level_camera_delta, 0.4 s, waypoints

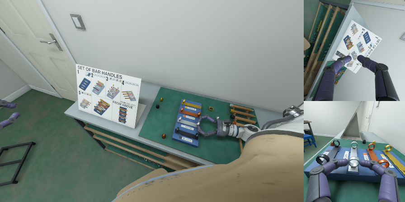R 253 547 311, -92 20 34, 34 -6 94, 26, tips 0 -22 130, 0 20 131. L -439 281 204, 22 67 71, -33 -64 70, 14, tips 0 16 146, 0 -15 147. Base. Head -26 49. Camera 1411, 0 75 66, 100 0 0

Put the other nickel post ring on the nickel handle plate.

R500490501499500500506t500497500i500504500 L500500499500500501499t500500500i500500500 B500500501
